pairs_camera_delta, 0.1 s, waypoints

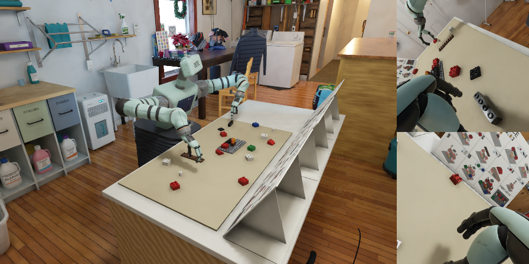R -19 118 1160, 2 91 42, 62 32 -72, 46, tips 13 10 104, 20 69 106, 5 69 105. L 234 -112 1642, 2 91 41, 46 -37 81, 55, tips 13 7 104, 13 -85 105, 5 -37 62. Base. Camera 1459, -2 -91 -41

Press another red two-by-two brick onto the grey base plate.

R: position x=-32 y=+16 z=-36 rotation rx=+0.1 ry=+3.2 rz=+1.5 grip=+1 thumb thumb_x=+0 thumb_y=+0 thumb_z=+0 index index_x=+0 index_y=+0 index_z=+0 middle middle_x=+0 middle_y=+0 middle_z=+0 | L: position x=+0 y=+0 z=+0 thumb thumb_x=+0 thumb_y=+0 thumb_z=+0 index index_x=+0 index_y=-1 index_z=+0 middle middle_x=+0 middle_y=+0 middle_z=-1 | base forward=+0 left=+0 turn_left=+0.0
